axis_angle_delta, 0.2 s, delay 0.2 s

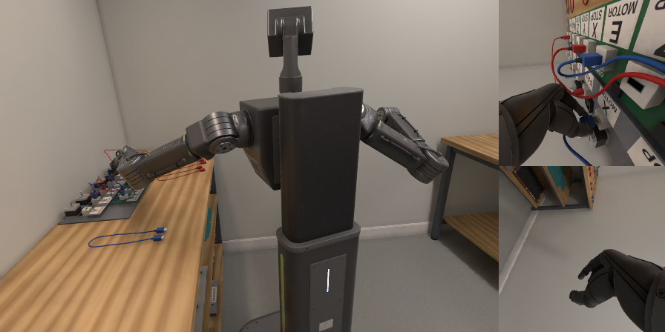R 360 -528 138, 48 -53 -70, 77 63 5, 13, tips 13 21 104, 13 57 105, 5 37 62, -8 34 55, -18 33 50. L 635 593 54, 22 73 -65, -97 24 -5, 8, tips 9 -22 106, 14 -47 106, 5 -37 56, -8 -35 50, -18 -34 46. Base. Camera -719 385 526, 89 -29 -36, -33 -94 -6

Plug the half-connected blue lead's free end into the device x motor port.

right position: 0.0 0.0 0.0; rotation: -0.53 -0.84 -0.09 0.1; gripper: 1.3; thumb: 0.0 -0.1 0.0; index: 0.0 0.0 0.0; middle: 0.0 0.0 0.0; ring: 0.0 0.0 0.0; little: 0.0 0.0 -0.1
left position: 0.2 0.1 -0.2; rotation: 0.00 0.02 1.00 6.9; gripper: 0.0; thumb: 0.4 -1.8 -0.4; index: 0.1 1.2 -0.4; middle: 0.0 0.0 -0.1; ring: 0.0 0.0 0.0; little: 0.0 0.0 0.0
base: 0.0 0.0 0.0
